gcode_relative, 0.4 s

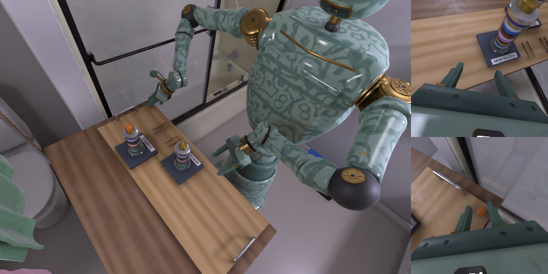R 401 -493 891, 48 -47 -74, -70 -71 -1, 35. L 401 -14 939, 60 -32 -74, -49 -87 -2, 71. Base. Camera 734 177 1597, -46 -38 -80, -74 67 11

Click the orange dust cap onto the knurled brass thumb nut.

T1 G91 G1 X-1.0 Y0.0 Z-18.0 A0.0 B0.0 C0.0 S34.9
